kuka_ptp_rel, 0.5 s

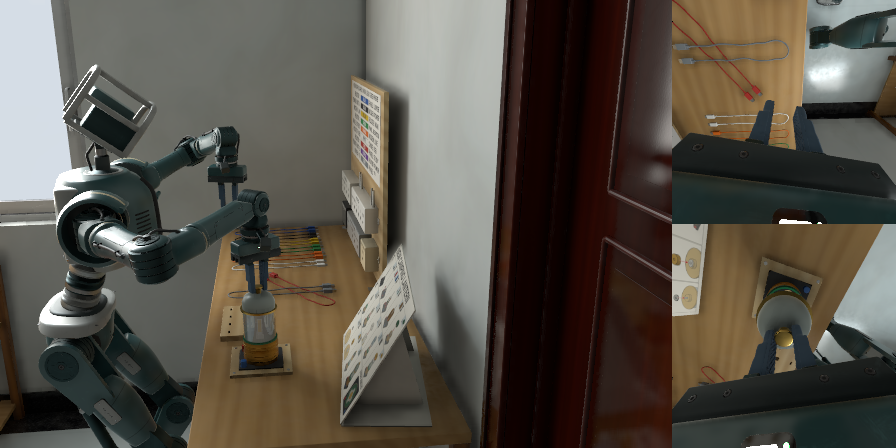R joints 94 60 -82 111 -84 99 111, 422 -269 204, 1 1 -100, -87 -50 -1, 22. L joints 108 60 -80 124 112 -106 142, 340 231 281, 0 0 -100, -97 26 0, 27. Torso joints 372. Base. Camera 440 -1783 805, 11 95 -29, 99 -12 -1

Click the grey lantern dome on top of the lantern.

R: PTP_REL {A1 -0.03, A2 0.11, A3 0.01, A4 0.01, A5 -0.10, A6 -0.08, A7 -0.13}
R: GRIP(32.9)
